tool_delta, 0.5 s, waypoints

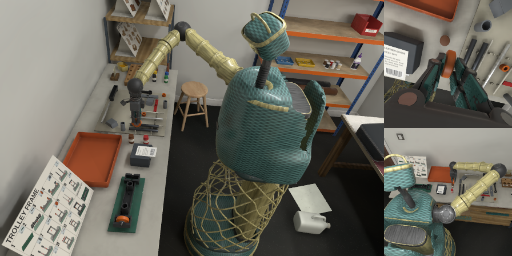R -230 1040 1244, 0 100 0, 2 0 100, 21. Base. Camera 1223, 7 65 75, 99 -10 0

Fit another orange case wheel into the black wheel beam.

R481307497501500500489 B500500500
